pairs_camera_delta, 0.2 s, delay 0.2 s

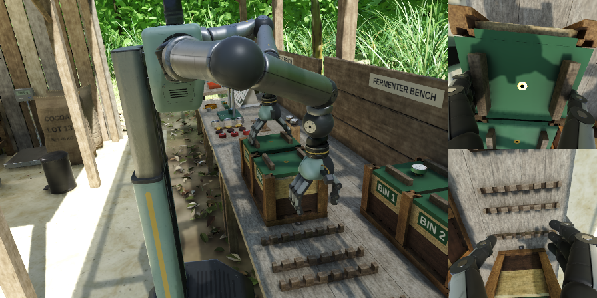R 257 150 895, 8 93 37, -98 13 -12, 90, tips 0 -55 145, 23 53 146, 0 53 147, -23 53 147. L 195 -45 1335, 9 92 38, 98 -15 12, 126, tips 0 84 140, 23 -83 141, 0 -83 141, -23 -83 141. Base. Camera 690, -8 -92 -38

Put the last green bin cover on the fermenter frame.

R: position x=+0 y=+0 z=+0 rotation rx=-0.1 ry=+0.0 rz=+0.0 grip=+1 thumb thumb_x=+0 thumb_y=+0 thumb_z=+0 index index_x=+0 index_y=+0 index_z=+1 middle middle_x=+0 middle_y=+0 middle_z=+0 ring ring_x=+0 ring_y=+0 ring_z=+0 | L: position x=+1 y=+8 z=+3 rotation rx=-0.1 ry=+0.0 rz=-0.1 grip=-26 thumb thumb_x=+0 thumb_y=-32 thumb_z=+10 index index_x=+0 index_y=+24 index_z=+9 middle middle_x=+0 middle_y=+16 middle_z=+7 ring ring_x=+0 ring_y=+16 ring_z=+6 | base forward=+0 left=+0 turn_left=+0.0
